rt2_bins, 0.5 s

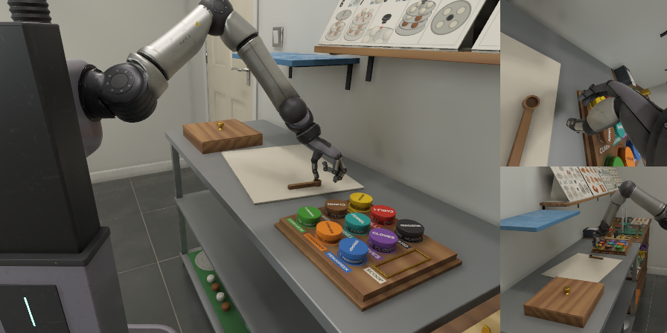R 163 -626 68, 0 0 -100, -28 -96 0, 36, tips 13 15 104, 20 64 106, 5 64 105, -8 34 56. Base. Camera -619 -427 416, 92 1 -38, 1 -100 0

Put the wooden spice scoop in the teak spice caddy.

0 167 129 110 129 128 85 140 128 128 128 128 128 128 128 128 128 128 128 128 128 128 128
